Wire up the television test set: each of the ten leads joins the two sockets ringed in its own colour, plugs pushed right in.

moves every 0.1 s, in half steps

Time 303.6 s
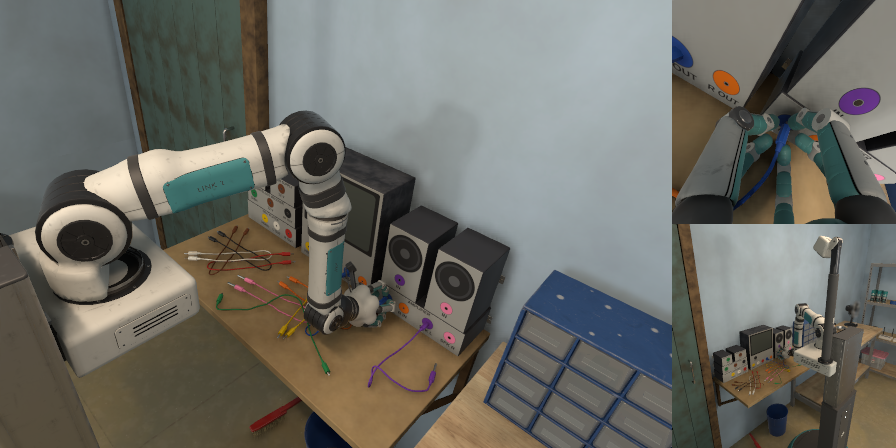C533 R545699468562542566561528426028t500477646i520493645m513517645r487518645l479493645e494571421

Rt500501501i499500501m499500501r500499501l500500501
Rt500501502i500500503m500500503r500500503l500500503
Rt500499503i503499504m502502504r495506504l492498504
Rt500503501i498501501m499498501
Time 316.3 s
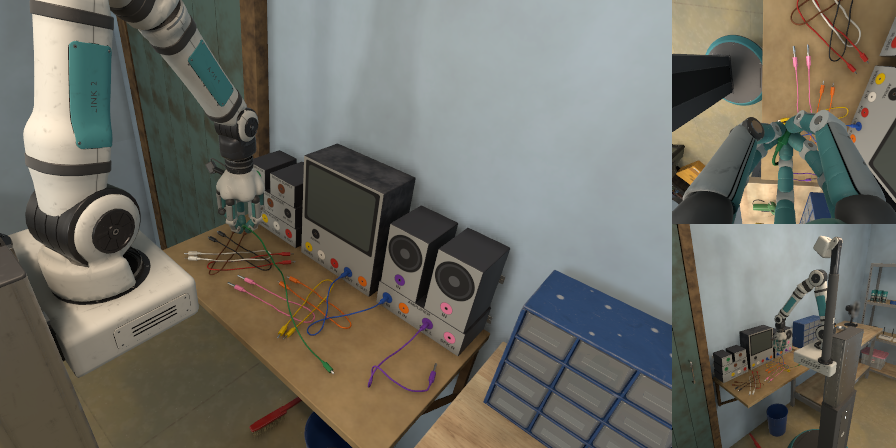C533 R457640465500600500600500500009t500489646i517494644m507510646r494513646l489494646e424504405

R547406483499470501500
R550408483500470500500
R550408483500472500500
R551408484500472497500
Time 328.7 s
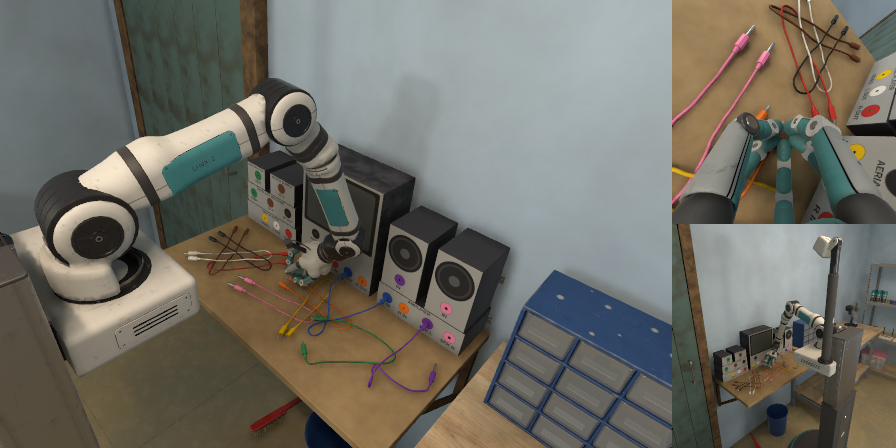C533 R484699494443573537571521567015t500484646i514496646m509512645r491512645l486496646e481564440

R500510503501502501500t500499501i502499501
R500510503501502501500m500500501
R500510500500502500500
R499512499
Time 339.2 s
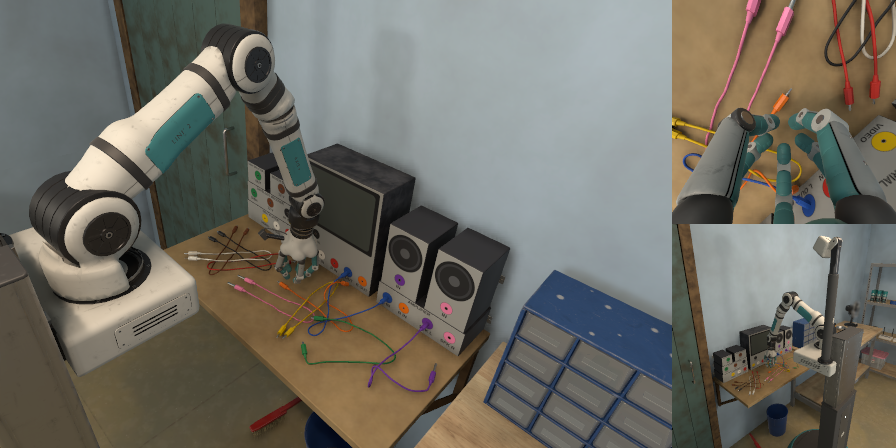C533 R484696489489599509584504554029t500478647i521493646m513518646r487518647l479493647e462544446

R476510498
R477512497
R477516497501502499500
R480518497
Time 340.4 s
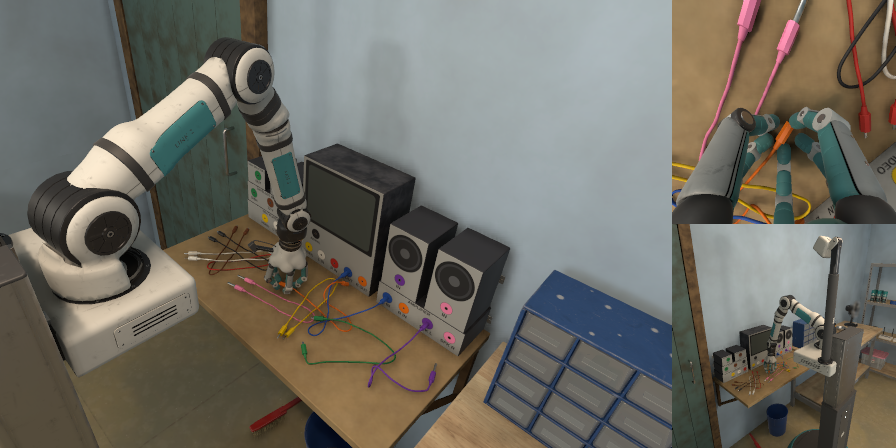C533 R478706489490599509585503553028t500478647i523493647m513518646r487518647l479494647e461550451

Rt500504500i499500500m498498500r502497500l504501500
Rt500506500m497496500r503496500l505501500
Ri499500500
Rt500506500i499500500m497496500r503496500l505501500
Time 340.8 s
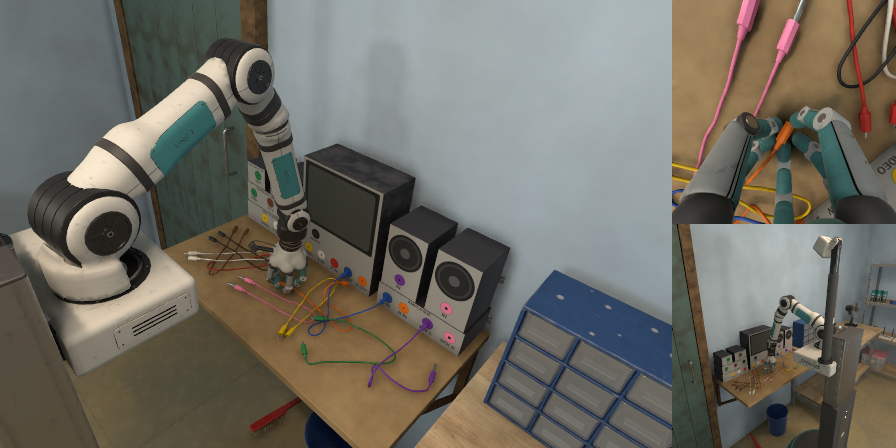C533 R478707489490599509585503553019t500483647i524492647m511515647r490514646l483494646e461550451

Rt500505500i499500500m497496500r503496500l505501500
Rt500506500m497496500r503496500l500500501
Rt500501500m497496500r499500500l499500500
Rt500500499m497496500
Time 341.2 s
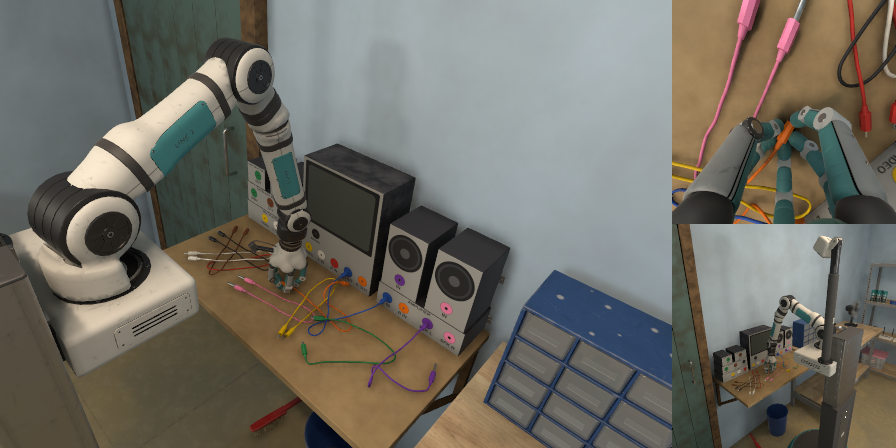C533 R478707489490599509585503553013t500486648i525492647m508511647r491513647l484495647e461550451

Rt500504498i497501499m499498499r501497499l502501499
Rt500512494i487504494m494490493r509488493l513505493
Rt500519489i476507487m488482484r515480485l524508485
Rt500523485i469509481m483476478r518475479l528509480
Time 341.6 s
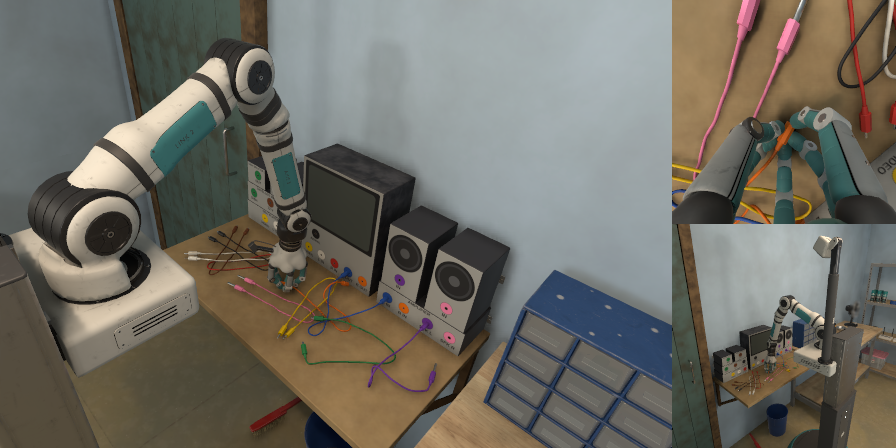C533 R478707489490599509585503553009t500488647i523493646m507510646r493512646l487495646e461551451

hold
Ri471508482m484477479
hold
Rr516476479l525510481
hold
R499500496
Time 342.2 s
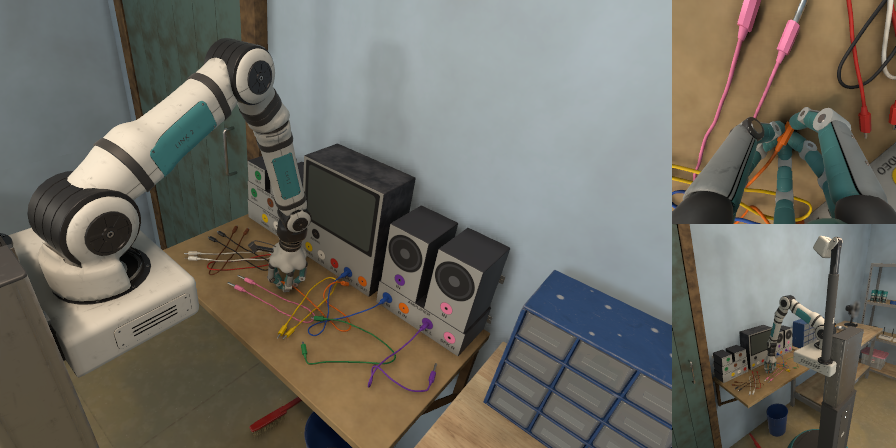C533 R478707489490599510585504553009t500489646i523493646m506510646r493512646l488495645e461551451

R499492496
R500472494
R502444493499500501500i476506486m486476479r515476480l524510482
R502418493499502501500i479506487l523511482
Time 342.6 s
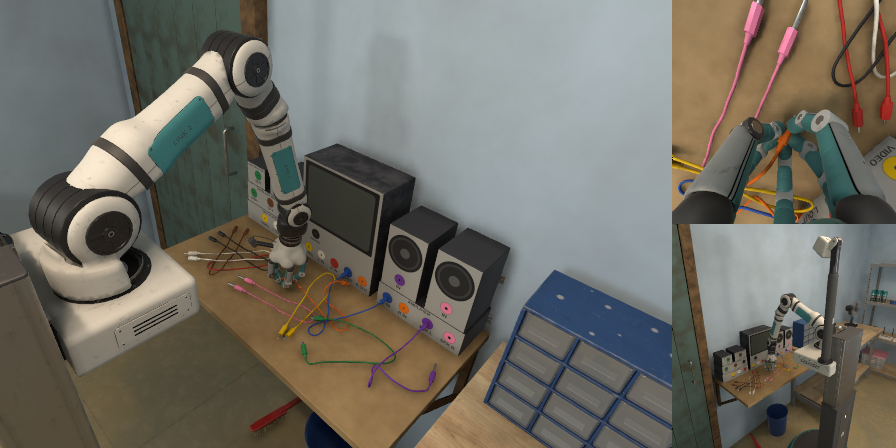C533 R478701489489599509585504553008t500489646i518495644m506510646r493511645l489495645e460545449

R502400490499504499500
R503392492496508496500
R503392492493514496500
R504394490492520497500
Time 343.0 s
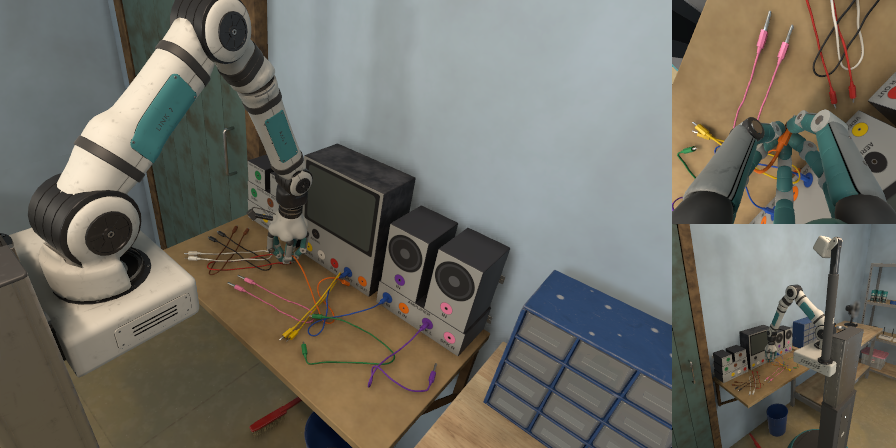C533 R479678487492599507588503547008t500489646i518494644m506510646r494510645l489495645e452529439

R506396489490526496500i479506488m486475479r514476481l522512483
R506398489492528494500
R504398487492532494500
R504398487494536494500
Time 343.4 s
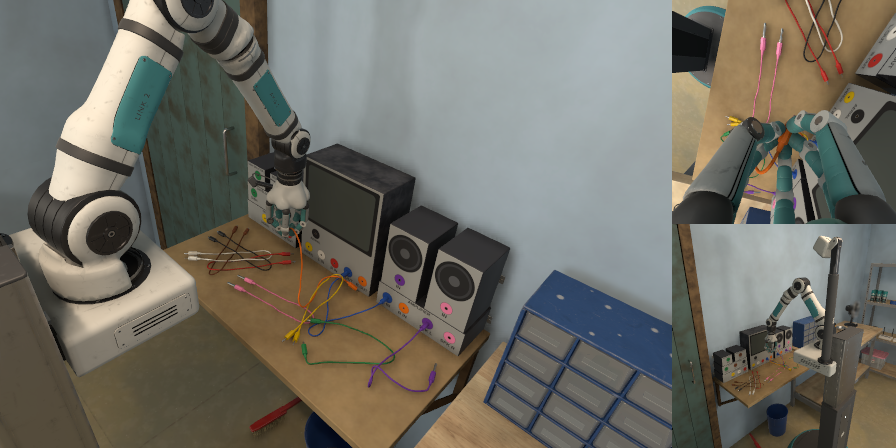C533 R480655485497600502596502527008t500489646i518494645m506510646r494510646l489495645e443517427

R504398487496538496500
R504400487497538497500
R504400487499540499500
R506400486499542499500
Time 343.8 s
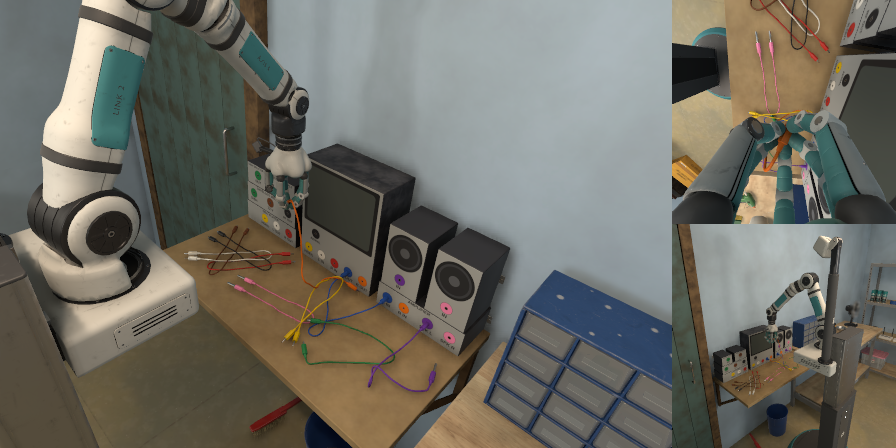C533 R481633483501600501600499497008t500489646i518494645m506510646r494510646l489495645e434509415

R506400486500542500500i480506487m485475478r513476480l521513483
R506402486503542500500
R506406486503542500500
R504412487504538499500
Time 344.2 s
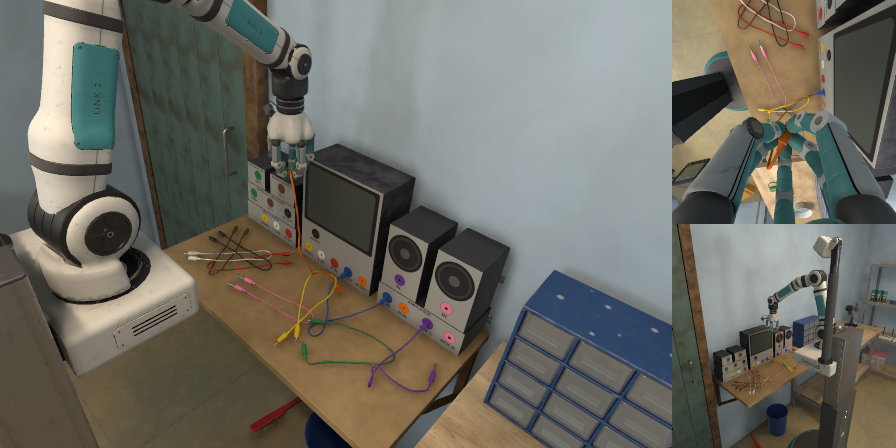C533 R482611480501600502594499465008t500489646i518494645m506510646r494510646l489496645e427505404

R504418487504536499500
R504424487506534497500
R504430487506530497500i481507488l521514483
R503432489507528496500
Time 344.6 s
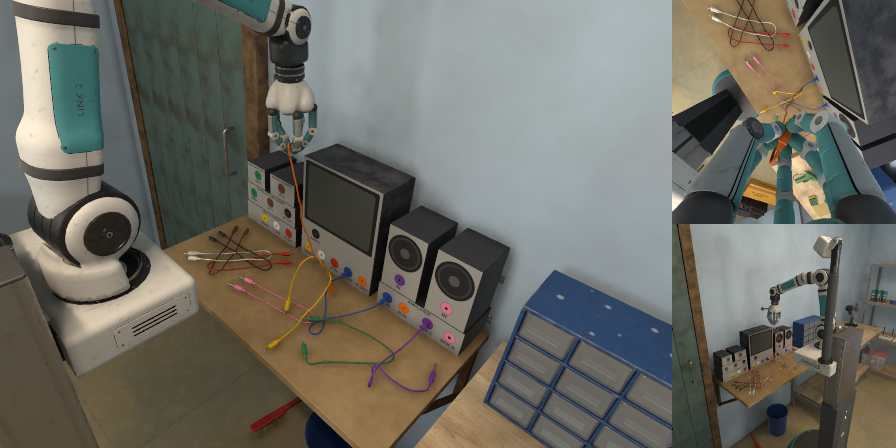C533 R483594478504600506582500442008t500489646i518494645m506510646r494510646l489496645e422503396

R503430489509530495500
R503426486510530496500
R506420486513530496500
R506414486516532493500
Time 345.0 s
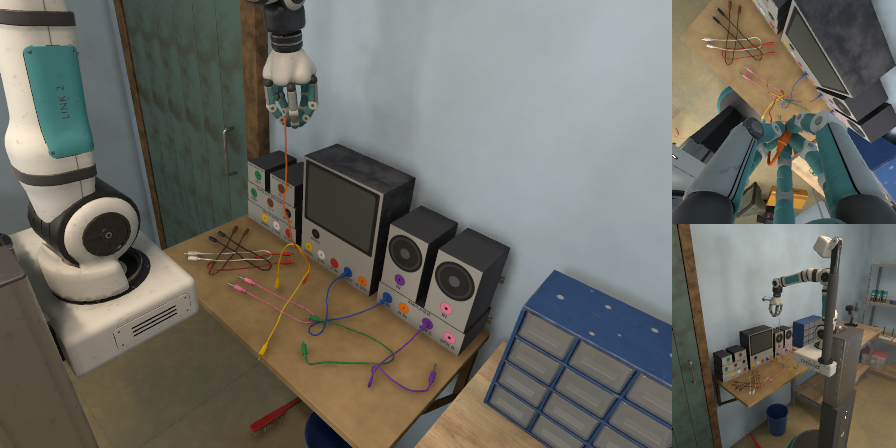C533 R484578476510599513566503425008t500489646i518494645m506510646r494510646l489496645e416502389

R505408485517532492500t499522486m485474477r512475480
R505414485516526493500
R504428487514516495500
R503448492510508496500
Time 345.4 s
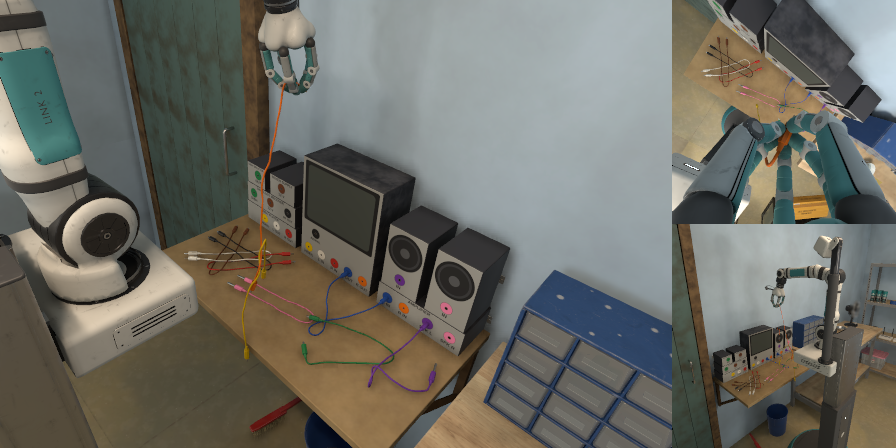C533 R485560474518596522551510414008t500489647i518495645m506510646r493510646l489496645e410502381

R503470494506504497500
R503488497501502499500
hold
hold
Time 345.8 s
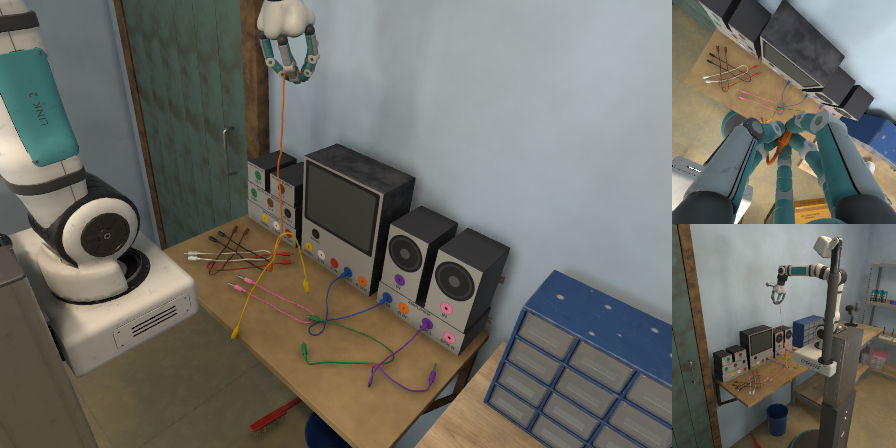C533 R486556474520595524549511414008t500489647i518495645m506510646r493510646l489496645e409502380

Rt499522485i482507489l520515483
hold
hold
hold
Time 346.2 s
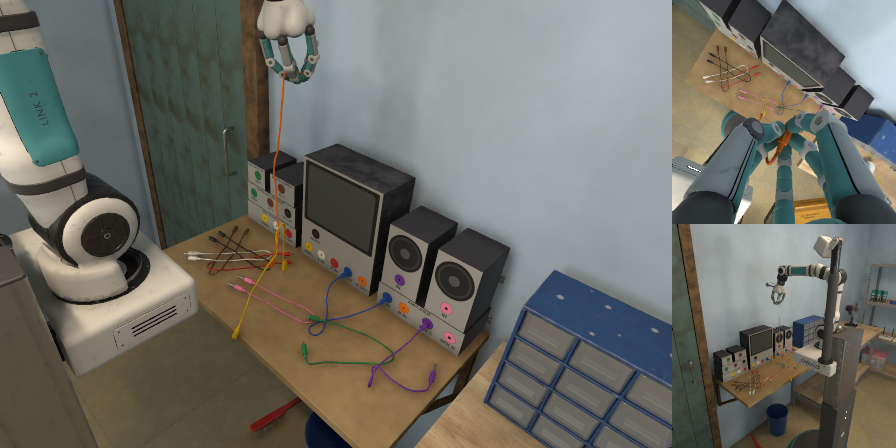C533 R486556474520595524549511414008t500489647i518495645m506510646r493510646l489496645e409502380

R501500496
hold
hold
hold
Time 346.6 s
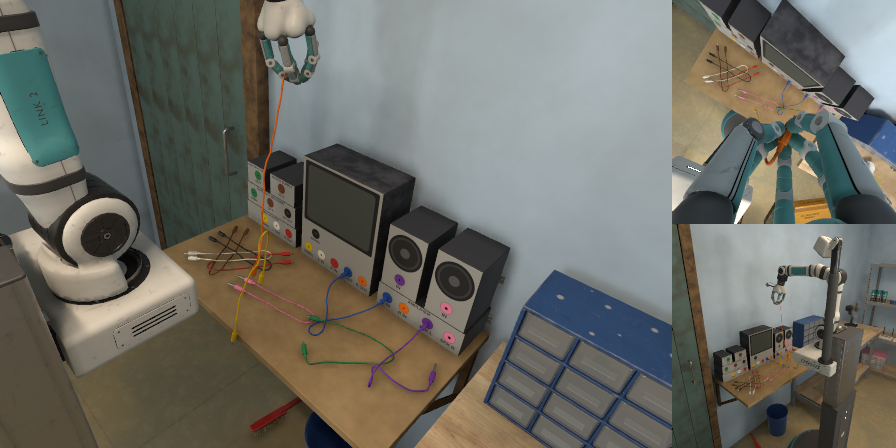C533 R486556474520595524549511414008t500489647i518495645m506510646r493510646l489496645e409502380

hold
hold
Rt499522485i483507490m485473476r512474479
Rt499522485
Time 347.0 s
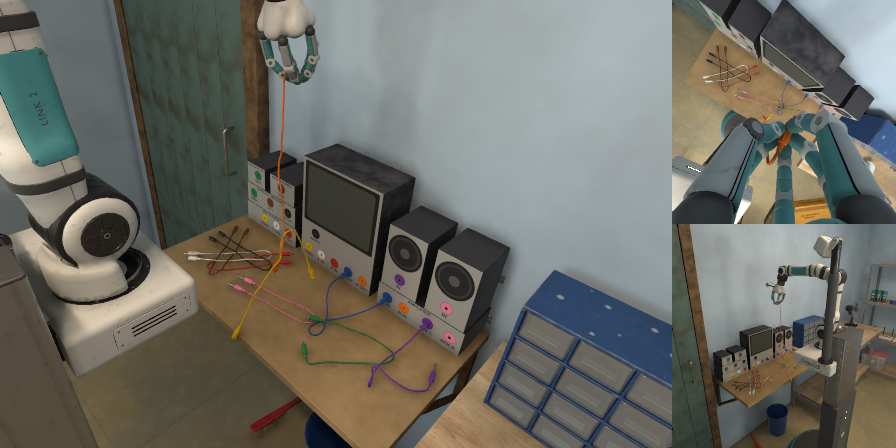C533 R486556474520595524549511414008t500489647i518495645m506510646r493510646l489496645e409502380

Rt499522485
Rt499522485
Rt499522485
Rt499522485
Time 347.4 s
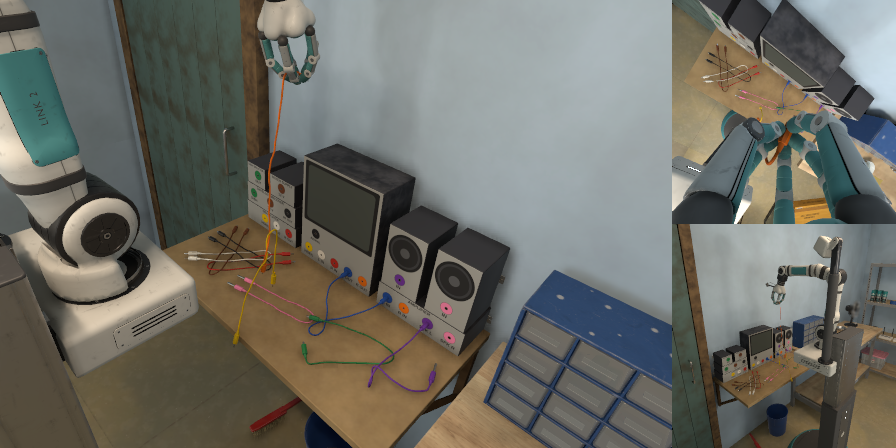C533 R486556474520595524549511414007t500489647i518495645m506510646r493510645l489496645e409502380

Rt499522485
Rt499522485
Rt499522485
Rt498522485
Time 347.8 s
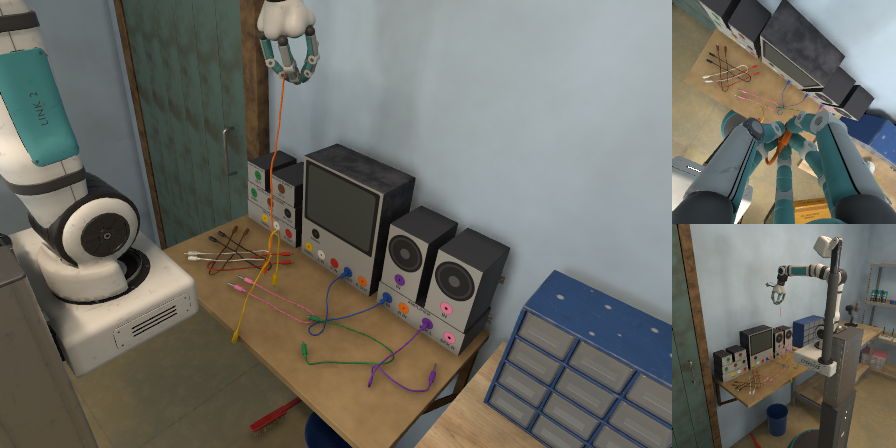C533 R486556474520595524549511414007t500489647i518495645m506510646r493510645l489496645e409502380

Rt498522485i484506491
Rt498522484m485473475l520515483
Rt498522484
Rt498522485
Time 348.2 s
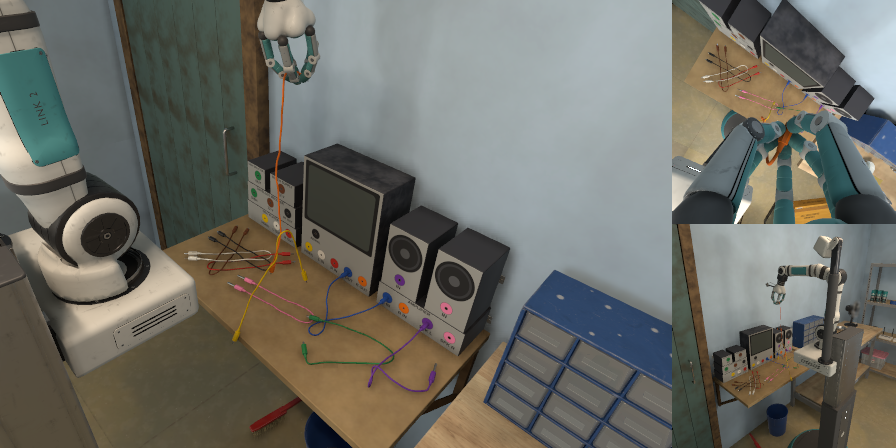C533 R486556474520595524549511414007t500489646i518495645m506510646r493510645l489496645e409502380

Rt498522485
Rt498522485
Rt498522485
Rt498522485
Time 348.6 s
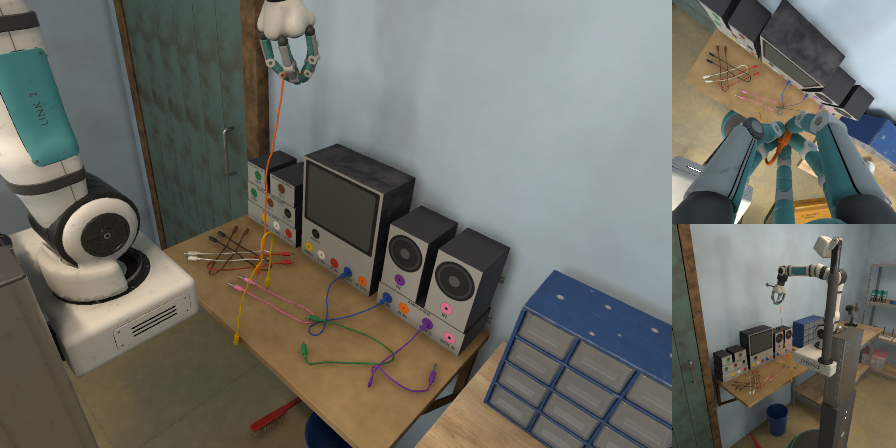C533 R486556474520595524549511414007t500489646i518495645m506510645r493510645l489497645e409502380

Rt498522485
Rt498522485m485472475
Rt498522485
Rt498522485
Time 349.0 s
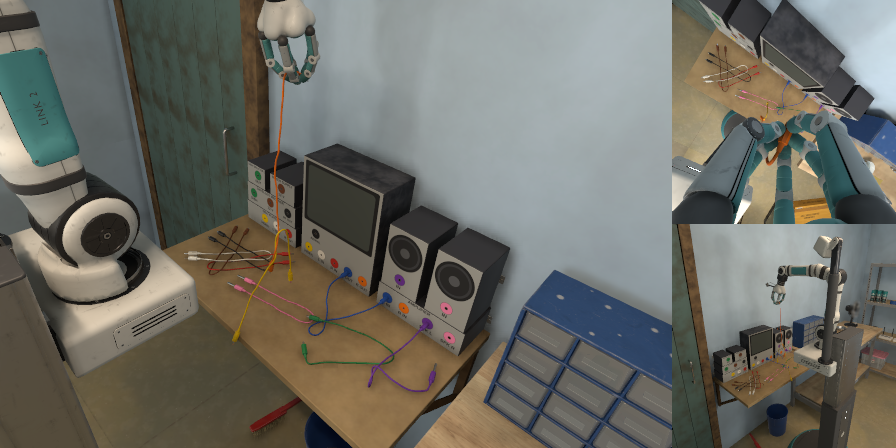C533 R486556474520595524549511414007t500489646i518495645m506510645r493510645l489496645e409502380

Rt498522485
Rt498522485i485506492
Rt498522485
Rt498522485
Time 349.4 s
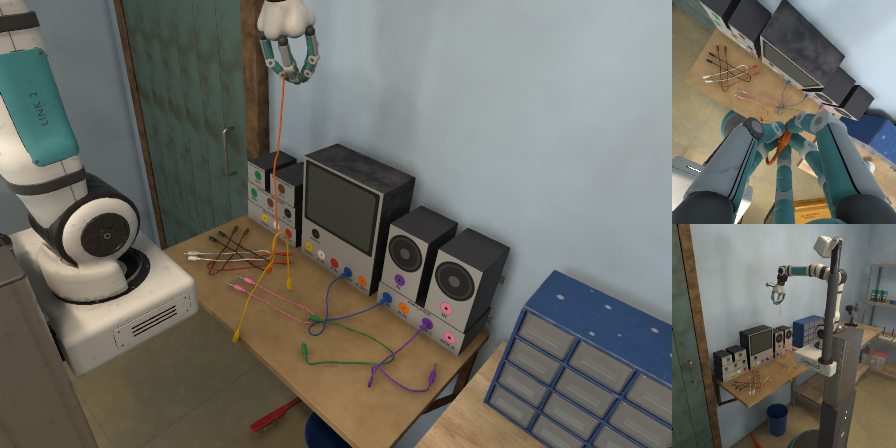C533 R486556474520595524549511414007t500489646i518495645m506510645r493510645l489497645e409502380

Rt498523484r512474478
Rt498523484m485472474
Rt498523484
Rt498523485r512474479
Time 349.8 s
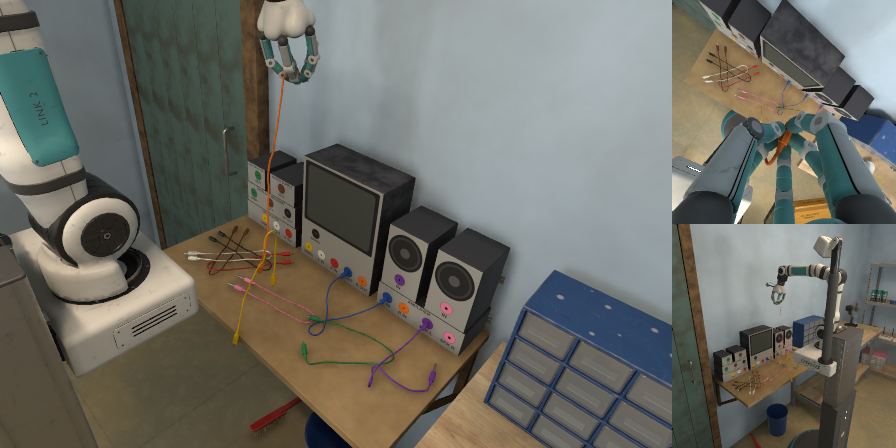C533 R486556474520595524549511414007t500489646i518495645m506510645r493509645l489497645e409502380

Rt498523485
Rt498523485
Rt498523484
Rt498523484
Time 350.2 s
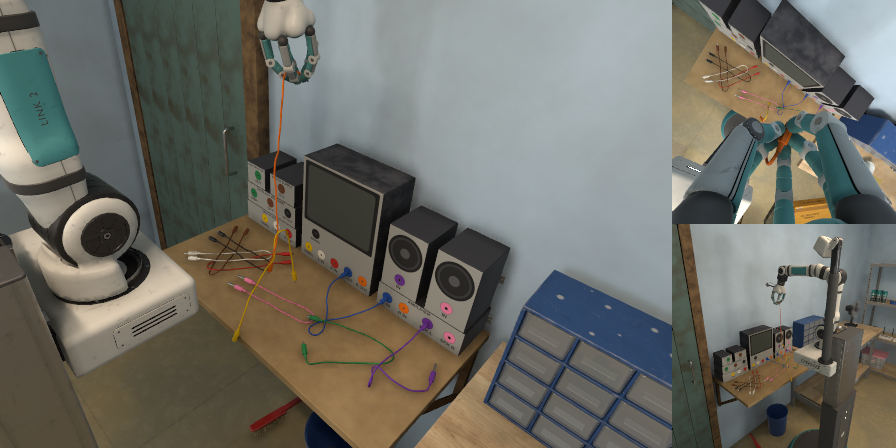C533 R486556474520595524549511414007t500489647i518495645m506510645r493509645l489497645e409502380

Rt498523484l520514484
Rt498523484
Rt498523484i486506492
Rt498523484
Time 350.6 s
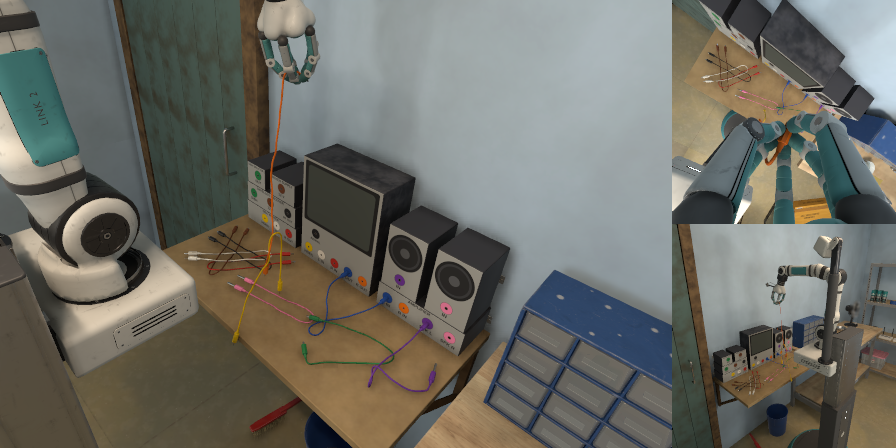C533 R486556474520595524549511414007t500489647i518495645m506510645r493509645l489496645e409502380

Rt498523484
Rt498523484
Rt497523484
Rt497523483
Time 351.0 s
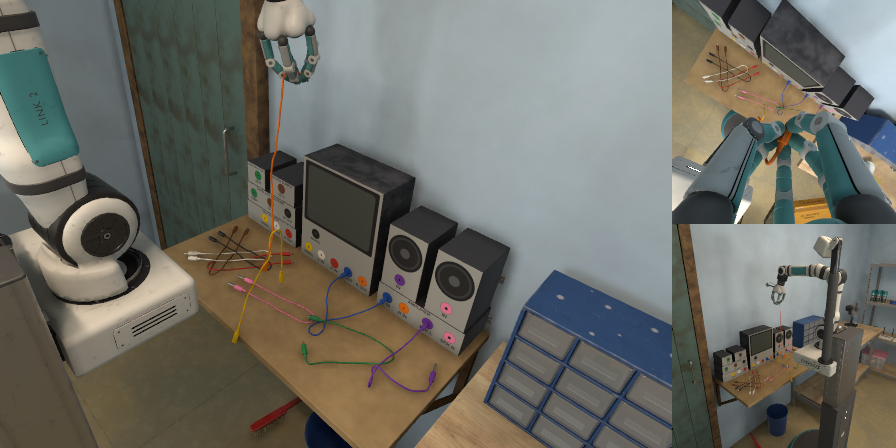C533 R486556474520595524549511414007t500489647i518495645m506510645r493509645l489496645e409502380

Rt497523483
Rt497523484
Rt497523484r513475479
Rt497523484
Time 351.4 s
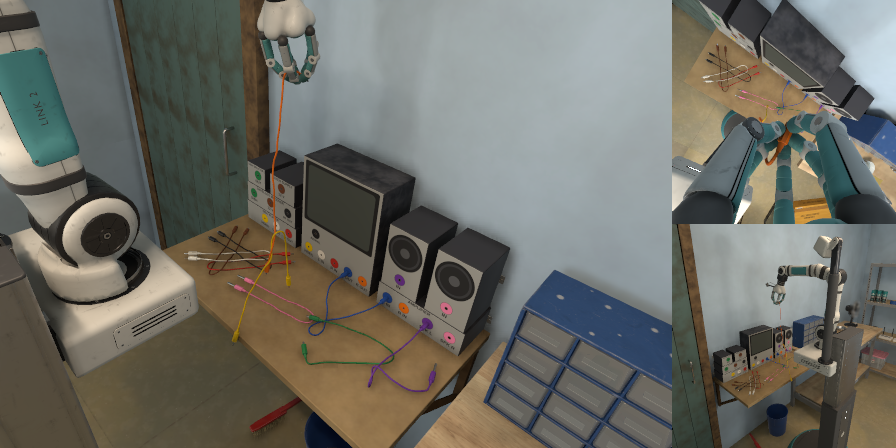C533 R486556474520595524549511414007t500489646i518495645m506510645r493509645l489497645e409502380

Rt497523484
Rt497523484
Rt497523484
Rt497523484i486505492
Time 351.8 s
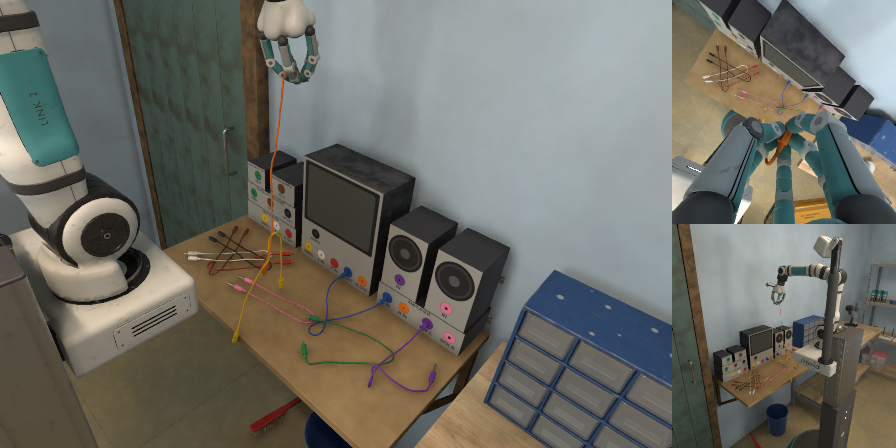C533 R486556474520595524549511414007t500489646i518495645m506510645r493509645l489497645e409502380

Rt497523484
Rt497523484
Rt497523484
Rt497523484
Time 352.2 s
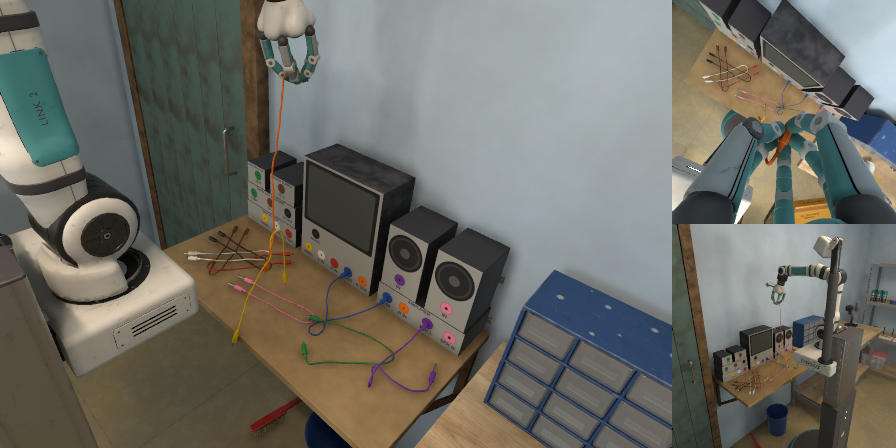C533 R486556474520595524549511414007t500489646i518495645m506510645r493509645l489497645e409502380

Rt497523484
Rt497523484
Rt497523484
Rt497523484l521513484
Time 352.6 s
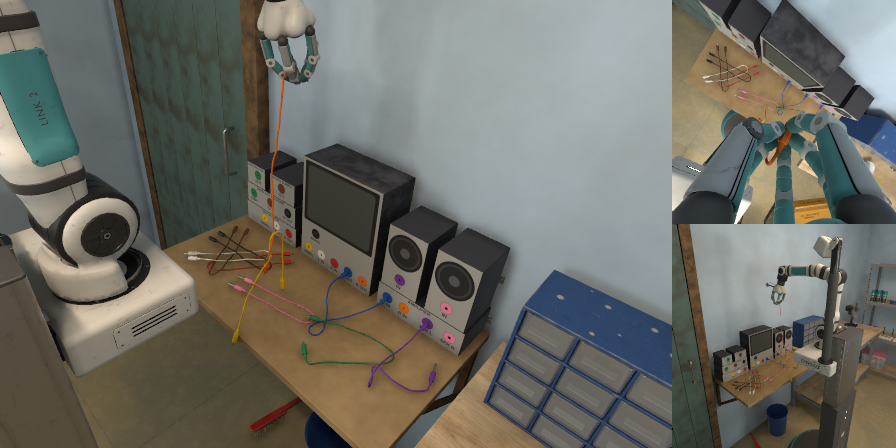C533 R486556474520595524549511414007t500489646i518495645m506510645r493509645l489497645e409502380

Rt497523484
Rt497524484i487505493m485472474
Rt497524484
Rt497524484l521513483
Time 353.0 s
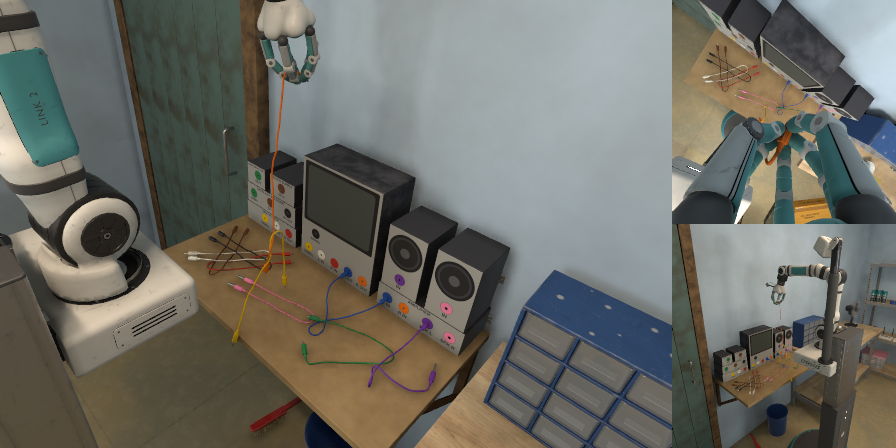C533 R486556474520595524549511414007t500489647i518495645m506510645r493509645l489496645e409502380

Rt497524483
Rt497524483
Rt497524483
Rt497524483
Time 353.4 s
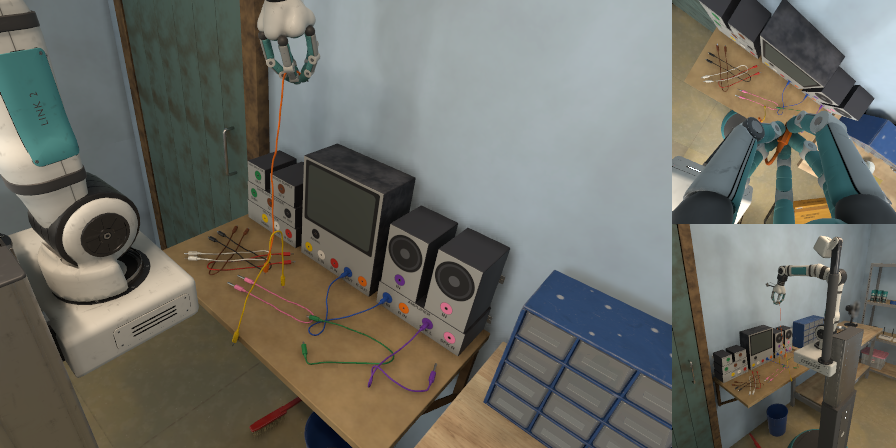C533 R486556474520595524549511414007t500489647i518495645m506510645r493509645l489496645e409502380

Rt497524483
Rt497524483
Rt497524483r513476480
Rt497524483
